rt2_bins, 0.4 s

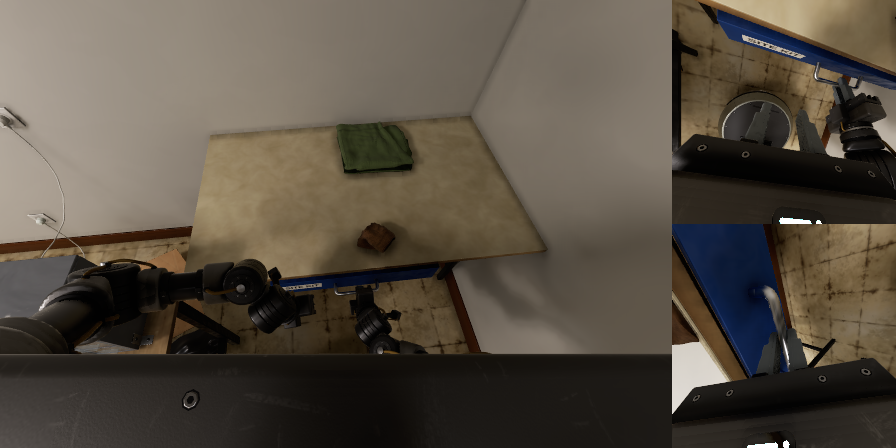R 413 -80 729, 70 8 -71, -71 -8 -70, 12. L 324 92 862, 27 -17 -95, 11 -97 21, 36. Base. Head 0 58. Camera 116 0 1626, 53 0 -85, 0 -100 0

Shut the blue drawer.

0 139 129 129 128 128 128 255 128 128 128 128 128 128 171 128 128 128 128 128
